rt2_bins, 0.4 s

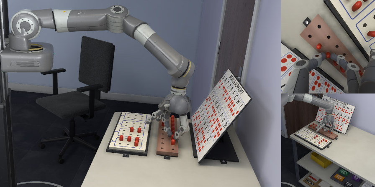R 644 -342 867, 0 0 -100, -44 90 0, 14, tips 0 -20 176, 30 125 157, 0 17 178, -30 125 157. Camera 199 -1419 1426, 25 91 -32, 97 -24 7

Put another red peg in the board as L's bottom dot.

0 127 128 135 128 128 128 255 128 133 125 128 122 133 128 120 124 128 122 133
